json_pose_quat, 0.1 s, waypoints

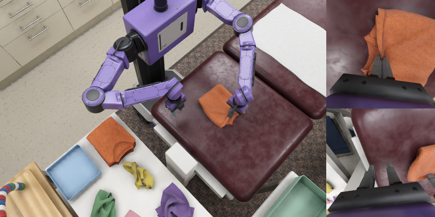R 398 -223 872, 18 0 -98, 0 100 0, 35. L 579 19 789, -5 0 -100, -100 0 5, 5. Base. Camera 730 -573 2024, -31 24 -92, 68 73 -4
{"right": {"position": [0.398, -0.223, 0.872], "rotation": [0.089, 0.000, 0.996, -0.001], "gripper": 0.035}, "left": {"position": [0.579, 0.019, 0.789], "rotation": [0.020, 0.707, -0.707, -0.018], "gripper": 0.005}, "base": [0.000, 0.000, 0.000]}

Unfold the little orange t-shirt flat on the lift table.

{"right": {"rotation": [0.094, -0.004, 0.996, 0.000]}, "left": {"position": [0.576, 0.019, 0.788], "rotation": [0.017, 0.710, -0.704, -0.018]}}
